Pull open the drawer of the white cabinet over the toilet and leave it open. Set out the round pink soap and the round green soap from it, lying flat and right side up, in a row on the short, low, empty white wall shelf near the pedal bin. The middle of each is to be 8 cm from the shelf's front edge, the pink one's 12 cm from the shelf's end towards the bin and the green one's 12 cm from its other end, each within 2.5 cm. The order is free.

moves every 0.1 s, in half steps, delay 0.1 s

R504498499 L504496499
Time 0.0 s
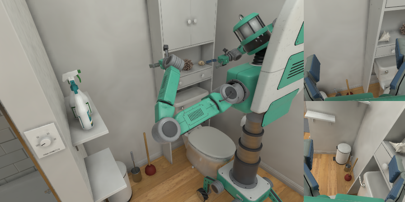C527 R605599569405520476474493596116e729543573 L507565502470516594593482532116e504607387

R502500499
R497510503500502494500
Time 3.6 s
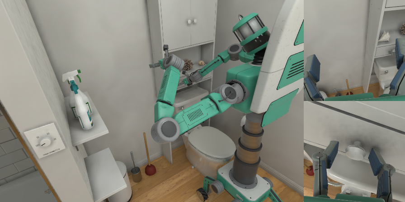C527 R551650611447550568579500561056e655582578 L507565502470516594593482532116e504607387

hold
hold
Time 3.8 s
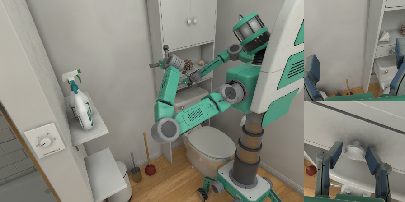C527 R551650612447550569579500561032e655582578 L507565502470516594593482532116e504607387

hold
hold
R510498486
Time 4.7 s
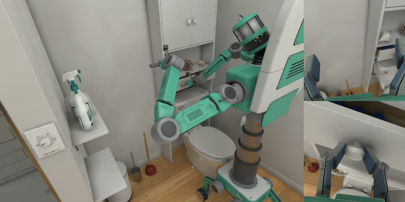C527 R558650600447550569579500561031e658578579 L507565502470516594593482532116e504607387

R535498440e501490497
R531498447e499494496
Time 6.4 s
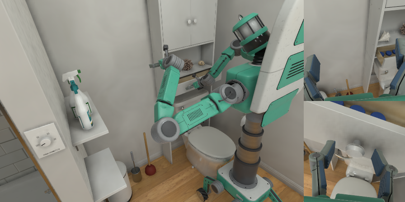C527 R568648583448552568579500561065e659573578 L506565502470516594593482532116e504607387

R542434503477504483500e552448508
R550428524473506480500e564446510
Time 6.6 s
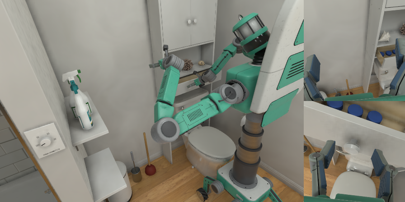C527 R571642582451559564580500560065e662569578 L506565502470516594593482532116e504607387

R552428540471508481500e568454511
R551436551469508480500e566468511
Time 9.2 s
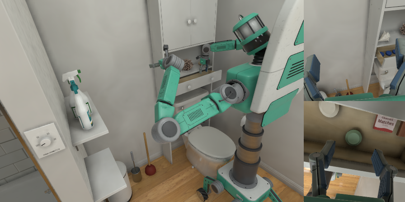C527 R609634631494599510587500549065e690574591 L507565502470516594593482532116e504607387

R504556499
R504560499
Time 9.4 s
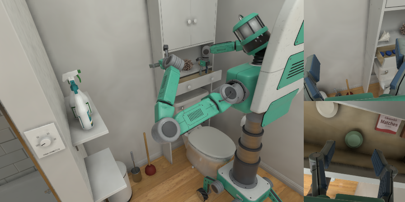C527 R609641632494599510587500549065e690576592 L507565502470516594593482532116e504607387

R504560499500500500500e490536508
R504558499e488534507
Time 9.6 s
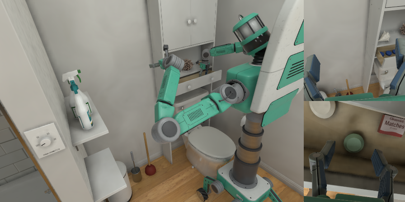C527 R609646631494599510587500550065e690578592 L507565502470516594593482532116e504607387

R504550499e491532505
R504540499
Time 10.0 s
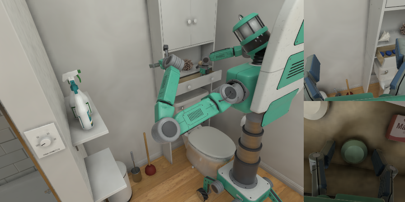C527 R609657631495599510587500549065e689584593 L507565502470516594593482532116e504607387

hold
R502496499500500500466
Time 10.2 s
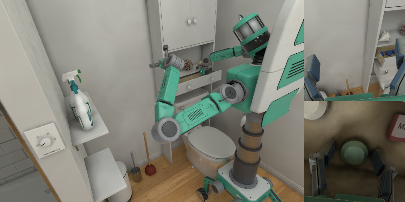C527 R609657631494599510587500549065e689585593 L507565502470516594593482532116e504607387

hold
hold
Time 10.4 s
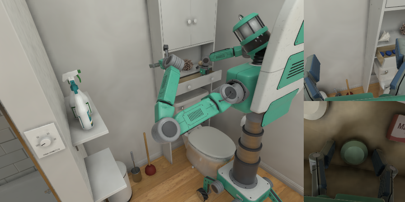C527 R609657631495599510587500549065e689585593 L507565502470516594593482532116e504607387

hold
hold
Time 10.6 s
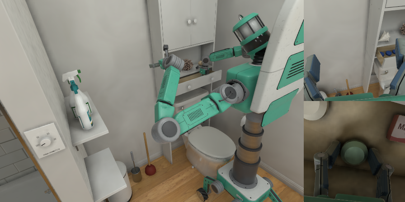C527 R609657631495599510587500549045e689585593 L507565502470516594593482532116e504607387

hold
hold
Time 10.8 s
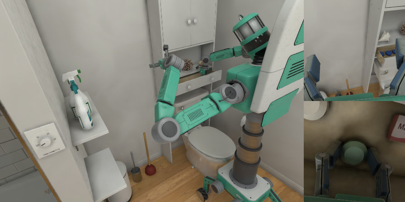C527 R609657631495599510587500549045e689585593 L507565502470516594593482532116e504607387

hold
hold
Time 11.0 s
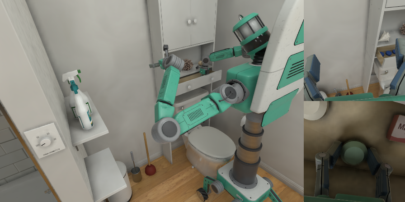C527 R609657631495599510587500549045e689585593 L507565502470516594593482532116e504607387

R504496499
hold
R504496499
R504496499
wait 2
R504472499
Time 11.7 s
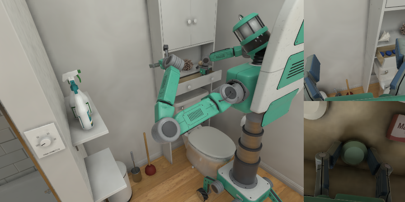C527 R609657631495599510587500549045e689584593 L507565502470516594593482532116e504607387

R504446499
R504416499
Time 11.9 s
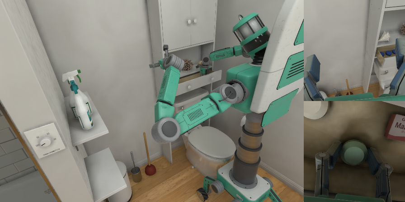C527 R609653632495599510587500549045e689583593 L507565502470516594593482532116e504607387

R503400497503500501500e501460491
R501390497
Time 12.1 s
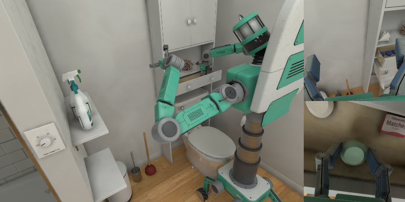C527 R609644631494599510587500549045e690579592 L507565502470516594593482532116e504607387

R501396487503500501500
R498420454506496504500
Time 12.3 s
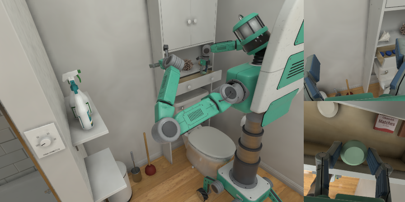C527 R609632631494599511587500549045e691574591 L507565502470516594593482532116e504607387

R496452420511490507500e533464492
R494476400512488508500
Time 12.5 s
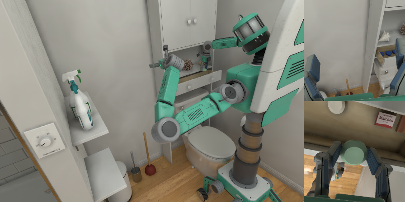C527 R609625625492599514586500551045e693568590 L506565502470516594593482532116e504607387

R492490394512486510500
R493498396512486508500
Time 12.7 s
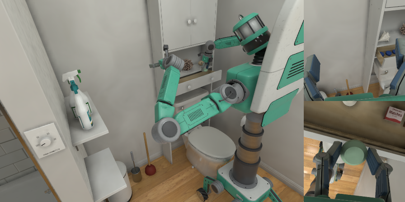C527 R608623614488597519583500555045e698565589 L507565502470516594593482532116e504607387

R493500402509488507500e508482493
R494498423507492506500e500490496
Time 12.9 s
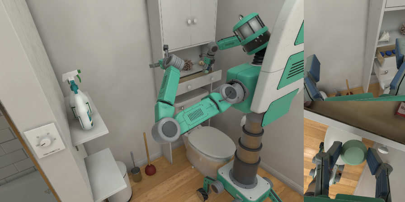C527 R607623603484596523580499560045e700561588 L507565502470516594593482532116e504607387

R497498448504494505500
R500498472503496503500
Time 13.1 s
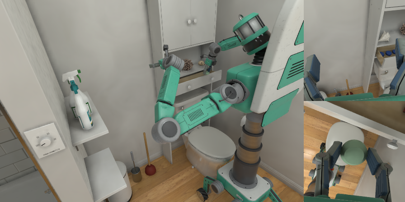C527 R606623595481595525579500562045e701559587 L507565502470516594593482532116e504607387

hold
hold
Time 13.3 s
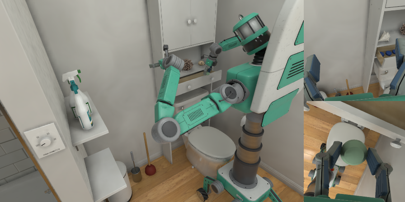C527 R606623593480594526578500563045e701558586 L507565502470516594593482532116e504607387

hold
hold
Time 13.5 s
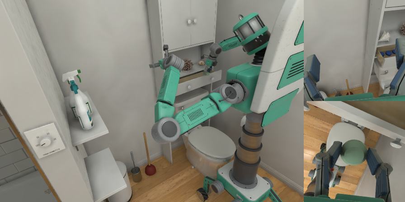C527 R606623593480594526578500563045e701558586 L507565502470516594593482532116e504607387

B499501501
B495508506
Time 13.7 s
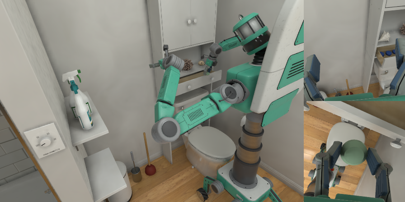C527 R606623593480594526578500563045e701558586 L507565502470516594593482532116e504607387

B487520515
B478532524
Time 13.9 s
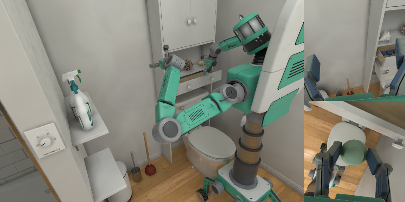C527 R604624591479595525577500564045e699558586 L506565499469517594593483534116e504607384

B473541530
B471543532
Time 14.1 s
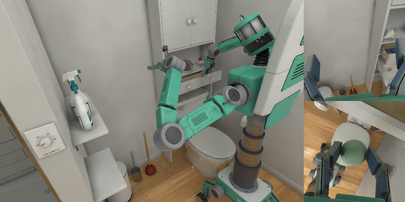C527 R596624582478595524574501567045e691558580 L502564486465517592591483538116e504608372

B474538530
B481527523
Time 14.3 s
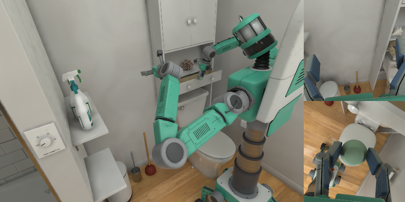C527 R582623566477594524571499570045e679558572 L493565466461516591589482542116e504608355

B490513512
B498505507
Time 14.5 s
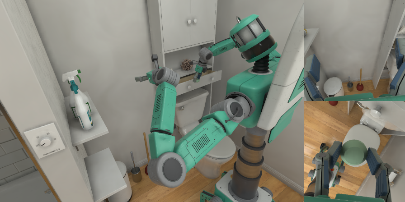C527 R574623557478594524569498572045e672558566 L487566453458516590588480544116e503607343

B504508512
B509519523
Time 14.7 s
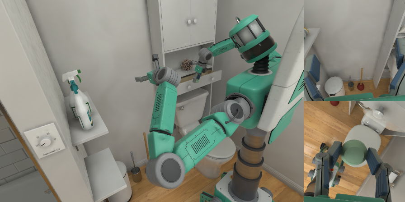C527 R575623558476594523568499573045e672559566 L490565454457516589587482545116e503606341

B512531535
B515542545
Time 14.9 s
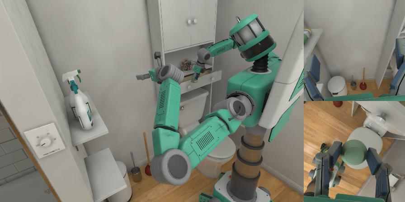C527 R569624558474594520565502576045e665559567 L489563451453517587586484549116e503606337

B518550553
B520555560
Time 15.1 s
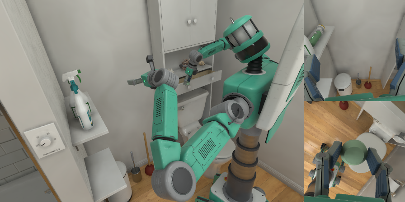C527 R549624549473594519560501580045e646558565 L477564436447516583582483555116e503608325

B521558567
B521560571
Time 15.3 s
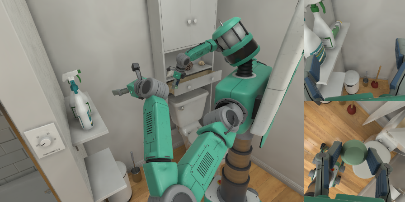C527 R524624534473595517552499586045e621558561 L462565415440516578576482562116e502609309

B522562574
B522563574
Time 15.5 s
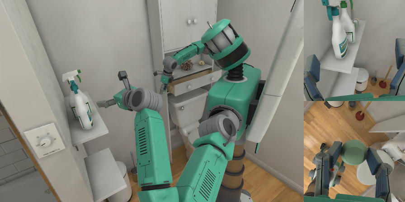C527 R496624513470595513539500592045e582558552 L451565387430516569567482572116e503608283

B522562573
B520560569
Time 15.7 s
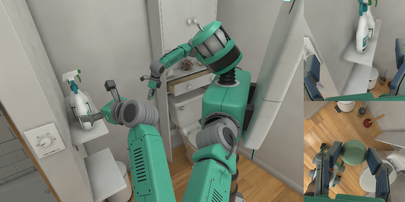C527 R474624494469595510529500596045e557558542 L444565363422516561558482579116e507607266

B519556564
B518550557
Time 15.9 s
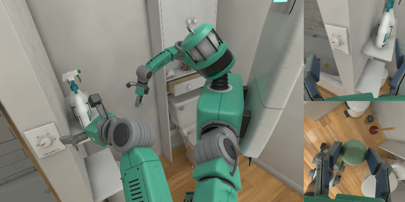C527 R461624479469595508522499598045e545558536 L440565346418516555552482583116e510607258

B516542549
B513533540
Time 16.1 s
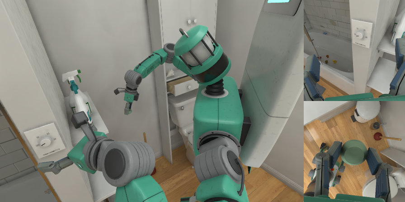C527 R448623460468595505514499599045e525558524 L438566325414516548545481587116e515607244

B509524530
B506515518
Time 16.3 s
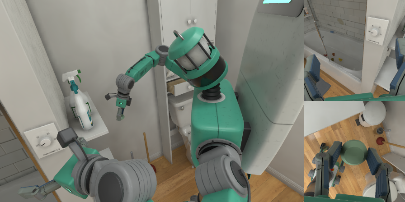C527 R439624446468595503507499600045e509559513 L438566311411516542540482590116e520606232

hold
hold
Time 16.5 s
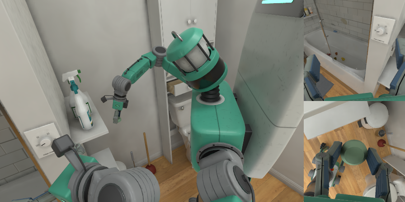C527 R437623443467595503506499600045e507559512 L438565309410516541538482590116e521606230

hold
hold
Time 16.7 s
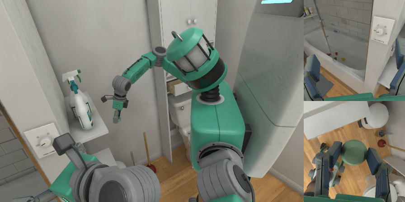C527 R438624445467594502506500600045e507559512 L439565311410516541539482591116e521606231

hold
hold
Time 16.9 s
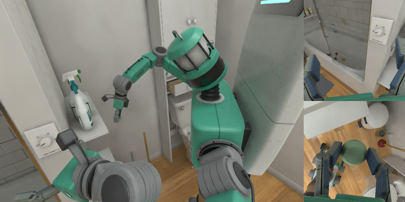C527 R438624446467594502506500600045e507559512 L439564311410516541538483591116e521606231

hold
hold
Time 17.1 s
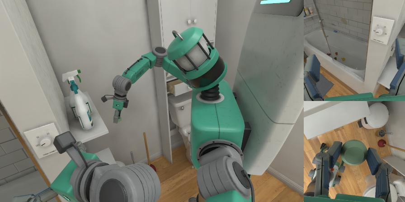C527 R437624444467595502506500600045e506558510 L438565310410516541538482591116e522607231

hold
hold
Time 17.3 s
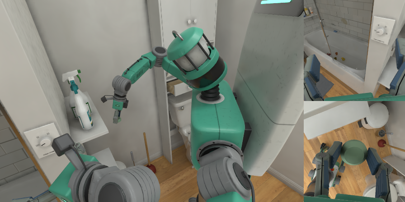C527 R437623444467595502506500600045e506558510 L438565309410516541538482591116e522607230

R509520496499496503500 L503496503
R515544488499490503500
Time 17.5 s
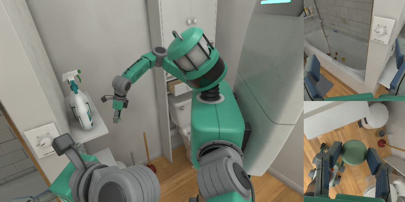C527 R437624444467594502506500600045e506558510 L438565310410516541538482591116e522607230

R521570481500484504500e484532502
R524586478500480504500e480540503
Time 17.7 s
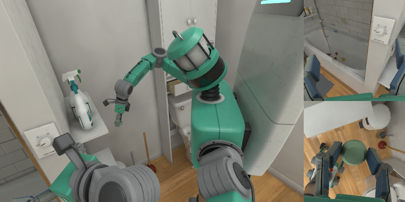C527 R439630442466594500501500600045e505560511 L438565310410516541538482591116e522607231

R528598477498478505500e477546500
R529598474498478507500e476548498
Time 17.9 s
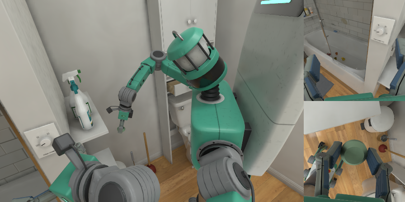C527 R442641440465593498493500600045e503564511 L438565310410516541538482591116e522607231

R528598472498478507500e472554494
R525598471498478505500e470558490
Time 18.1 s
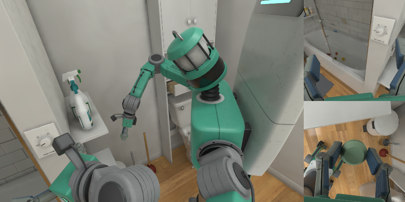C527 R444652437462593494485500599045e501569511 L438565310410516541538482591116e522607231

R513596465498478505500e466560479
R493592460498478505500e462564467
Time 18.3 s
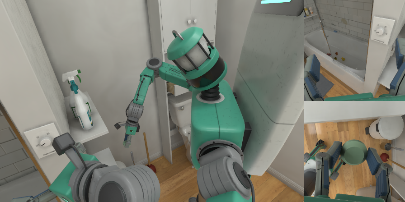C527 R447663433462592491477500597045e498575510 L438565310410516541538482591116e522607231

R468578450500480504500e458558452
R445562446499484503500e458552439
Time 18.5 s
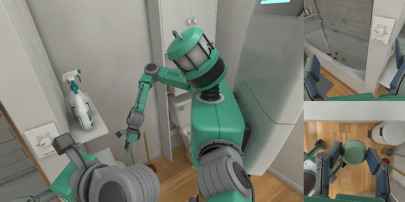C527 R445673428461591487469500595045e494582507 L438565310410516541538482591116e522607231

R428544444500488500500e459546430
R417528446500490500500e464538426
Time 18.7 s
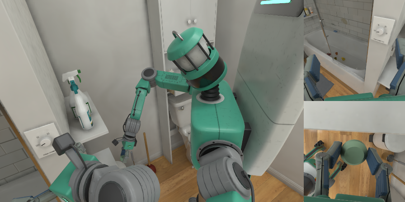C527 R438680422462591485464500593045e489588500 L438565310410516541538482591116e522607231

R414520447499492503500e469534424
R419520449498494501500e474542426
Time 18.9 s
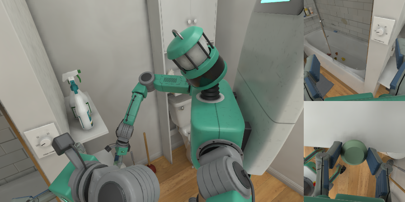C527 R429683416463592484460500592045e486592492 L438565310410516541538482591116e522607231

R433518459500496500500e480544435
R454520475501496497500
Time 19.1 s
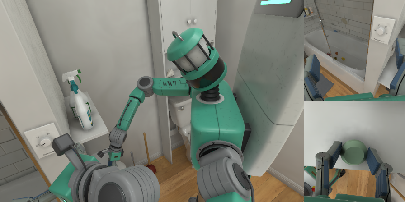C527 R420686410464592483458501591045e483596485 L438565309410516541538482591116e522607231

R474520488501498497500
R488516496501500497500
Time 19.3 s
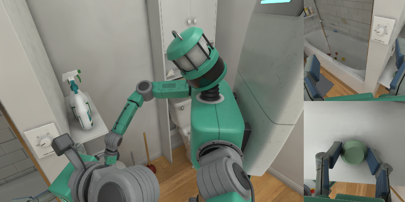C527 R416689408465592483457500590045e481600479 L438565309410516541538482591116e522607231

R497508499
hold
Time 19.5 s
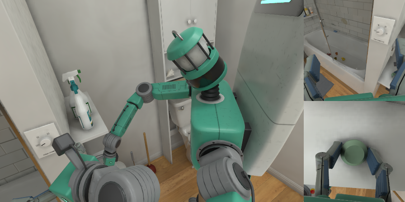C527 R415690407466593484457500590045e481602477 L438565310410516541538482591116e522607231

hold
hold
